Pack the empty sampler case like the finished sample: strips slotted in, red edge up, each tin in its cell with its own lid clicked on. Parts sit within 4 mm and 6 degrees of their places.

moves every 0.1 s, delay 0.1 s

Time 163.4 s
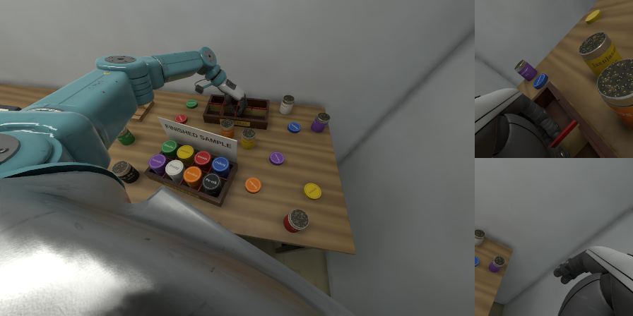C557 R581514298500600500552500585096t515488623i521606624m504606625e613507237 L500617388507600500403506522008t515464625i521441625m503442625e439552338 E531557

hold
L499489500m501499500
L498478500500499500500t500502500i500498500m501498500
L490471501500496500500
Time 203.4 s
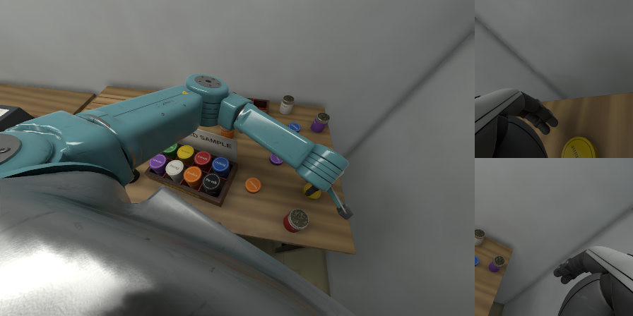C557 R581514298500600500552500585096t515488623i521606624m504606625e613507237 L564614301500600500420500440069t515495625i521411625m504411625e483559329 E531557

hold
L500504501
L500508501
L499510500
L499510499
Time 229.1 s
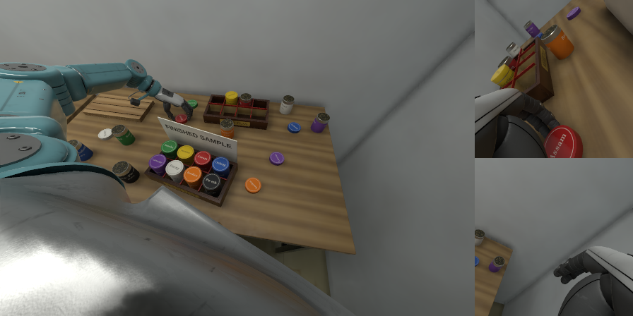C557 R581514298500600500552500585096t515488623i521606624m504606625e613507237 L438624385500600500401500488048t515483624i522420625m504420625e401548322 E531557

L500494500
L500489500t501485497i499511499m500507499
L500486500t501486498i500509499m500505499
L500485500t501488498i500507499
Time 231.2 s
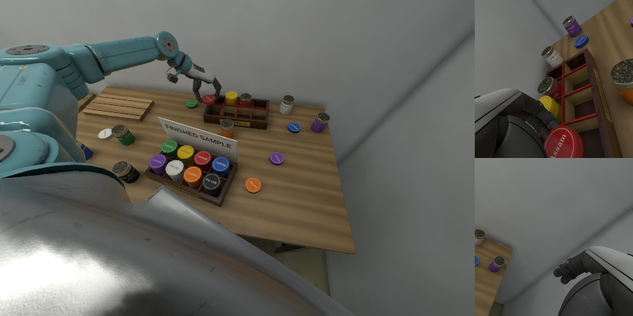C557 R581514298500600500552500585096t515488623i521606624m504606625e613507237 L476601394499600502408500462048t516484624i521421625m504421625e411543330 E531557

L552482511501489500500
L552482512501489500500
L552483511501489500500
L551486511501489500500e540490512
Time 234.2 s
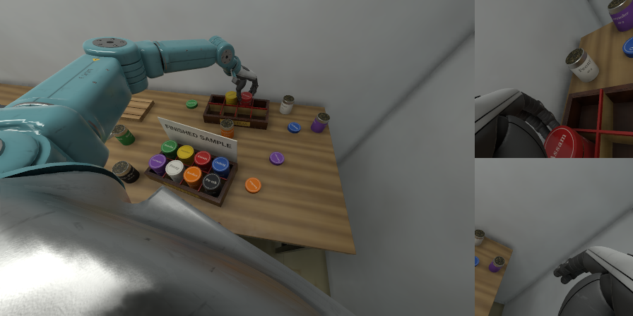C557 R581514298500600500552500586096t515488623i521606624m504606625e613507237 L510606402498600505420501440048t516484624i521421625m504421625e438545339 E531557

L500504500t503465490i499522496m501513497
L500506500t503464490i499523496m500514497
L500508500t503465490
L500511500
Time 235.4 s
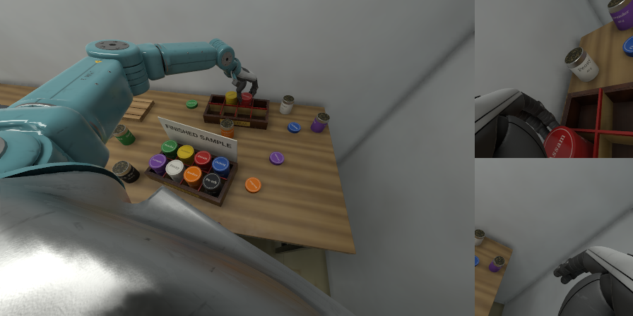C556 R581514298500600500552500585096t515488623i521606624m504606625e613507237 L510607402498600506420502440046t516484624i521423625m503423625e438546339 E531557

L499495499
L499493500
L500493500
hold
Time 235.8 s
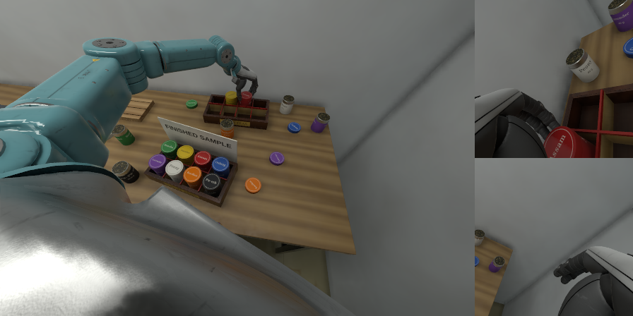C557 R581514298500600500552500585096t515488623i521606624m504606625e613507237 L510606402498600505420501440046t516484624i521422625m503423625e438545339 E531557

hold
hold
L500502500500500499500
L500503499500501498500t502472494i499517497m501510498e499499500
L500505499t500490499i500506500m500503500
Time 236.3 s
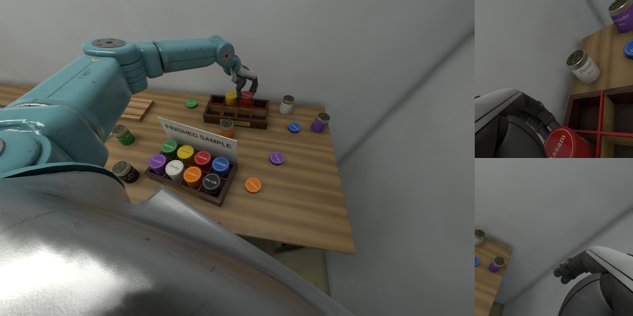C557 R581514298500600500552500586096t515488623i521606624m504606625e613507237 L510606401499600505420502440046t516484624i521422625m503423625e438545339 E531557

L500505500t500501500i500499500m500499500
Lt500501500i500499500m500499500
Lt500501500i500498500m500498500
L500501500t500501500i500498500m500498500
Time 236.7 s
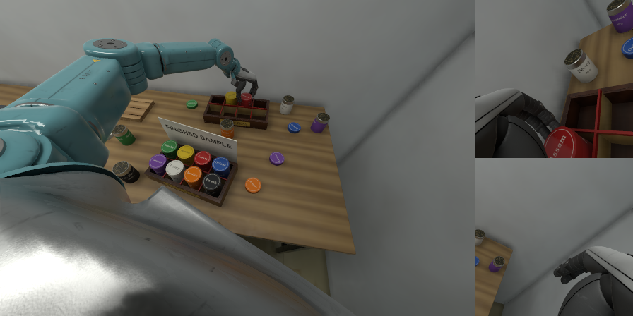C556 R581514298500600500552500586096t515488623i521606624m504606625e613507237 L510608401499600505419503441052t515487624i522420625m503420625e438546339 E531557

Lt500506500i500495500m500495500
Lt500509500i500492500m500493500
Lt500507500i500495500m501495500
Lt500502500
Lt500499500
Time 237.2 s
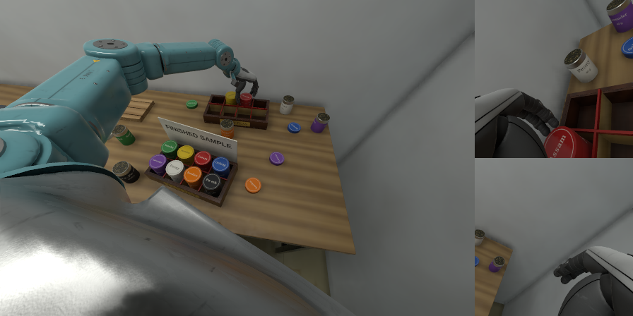C557 R581514298500600500552500585096t515488623i521606624m504606625e613507237 L510608401499600505419503441066t515494625i522413626m504414625e438546339 E531557

hold
L500495500
L500487500
L500477500
L500469500499500500500
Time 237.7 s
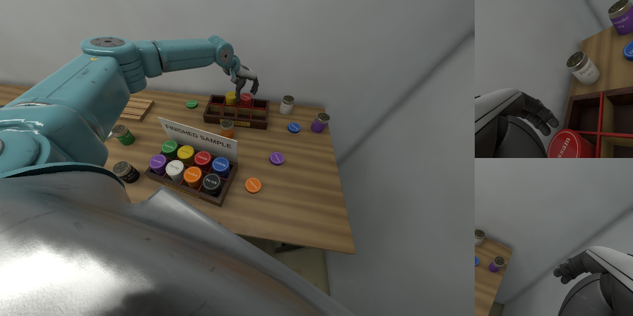C557 R581514298500600500552500585096t515488623i521606624m504606625e613507237 L510604401499600505419502441064t515493625i522413625m504414625e437545339 E531557

L500468500498500500500
L500475501496500499500
L500485501496500499500
L501493500497500500500
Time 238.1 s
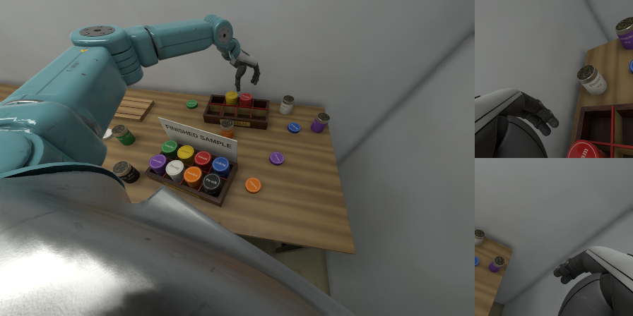C556 R581514298500600500552500586096t515488623i521606624m504606625e613507237 L510593401500600501420501441064t515493625i522413625m504414625e437540339 E531557

hold
hold
hold
B500501503
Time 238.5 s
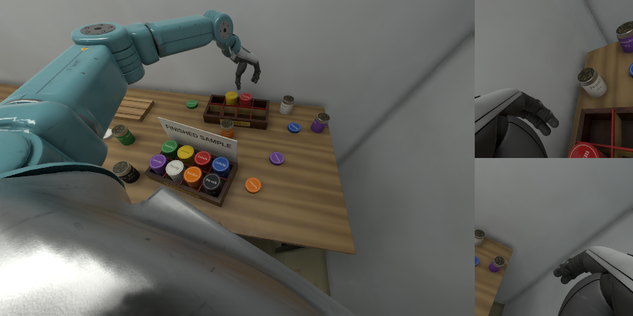C557 R581514298500600500552500586096t515488623i521606624m504606625e613507237 L510592401500600500420500441064t515493625i522413625m504414625e438540339 E531557

B500504512
B499508524
B499512537
B499516549
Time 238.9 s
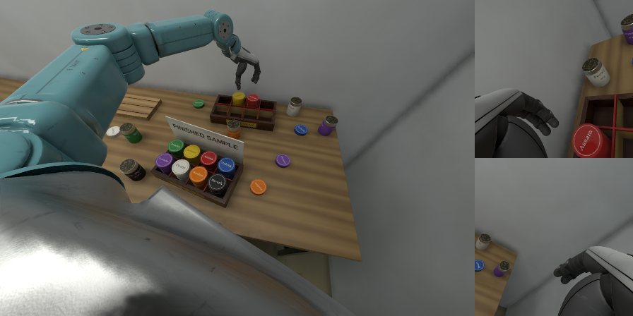C556 R581514298500600500552500586096t515488623i521606624m504606625e613507235 L510592401500600500420500441064t515493625i522413625m504414625e440540340 E531557

B498519558
B498521565
L499500500 B498522571
B497523574
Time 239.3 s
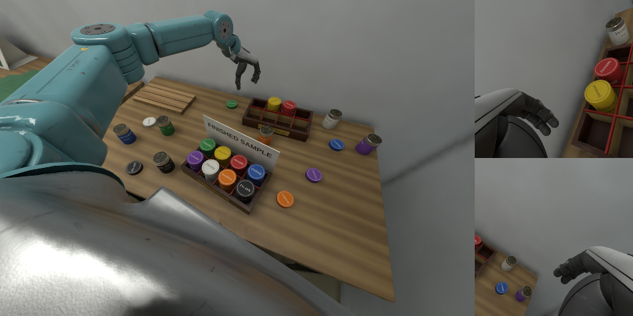C557 R581514298500600500552500586096t515488623i521606624m504606625e614507233 L510592401500600500420500441064t515493625i522413625m504414625e442540340 E531557

B497524575
B498524573
B498522569
B498520564
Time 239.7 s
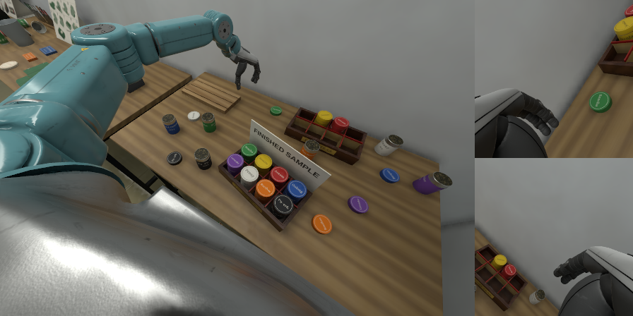C557 R581514298500600500552500586096t515488623i521606624m504606625e614507233 L510592401500600500420500441064t515493625i522413625m504414625e442540340 E531557

B498517556
B499514546
B499511534
B499507522
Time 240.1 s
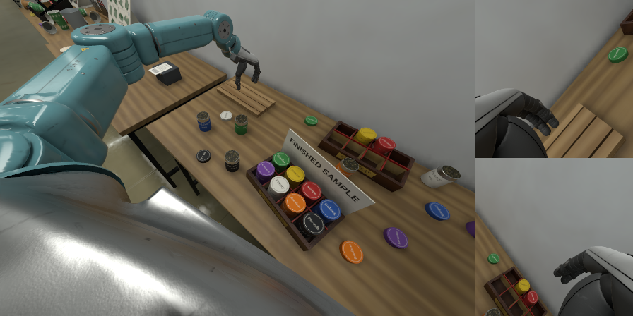C557 R581514298500600500552500585096t515488623i521606624m504606625e614507235 L510592401500600500420500441064t515493625i522413625m504414625e440540340 E531557

B500503509
hold
hold
hold
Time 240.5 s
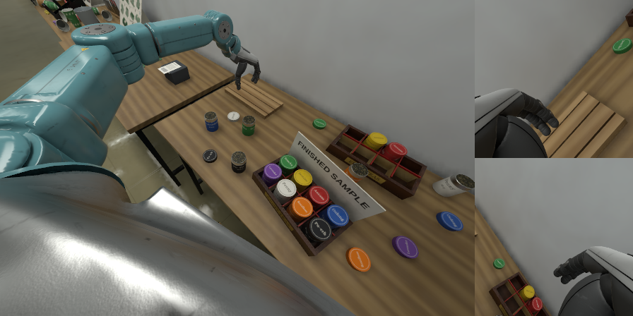C556 R581514298500600500552500585096t515488623i521606624m504606625e613507237 L510592401500600500420500441064t515493625i522413625m504414625e437540339 E531557

hold
E499500
E485498
E458495
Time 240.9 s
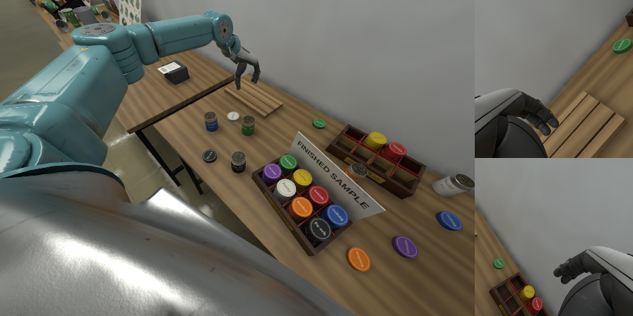C556 R580514299500600500551500586096t515488623i521606624m504606625e613507238 L510592401500600500420500440064t515493625i522413625m504414625e437540339 E531557

E424492
E393489
E374487
E369486
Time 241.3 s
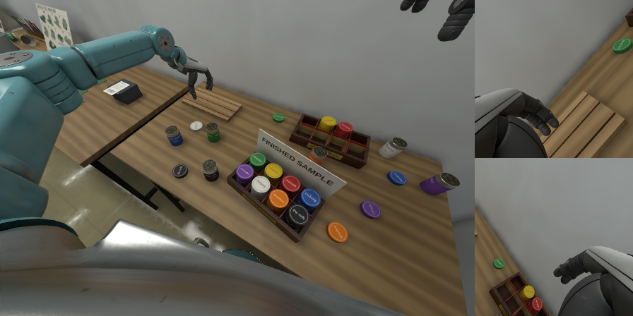C554 R548515324500600500513500599096t515488623i521606624m504606625e602508281 L442593390500600500450500413064t515493625i522413625m504414625e401540304 E508554

E380487
E406490
E441494
hold
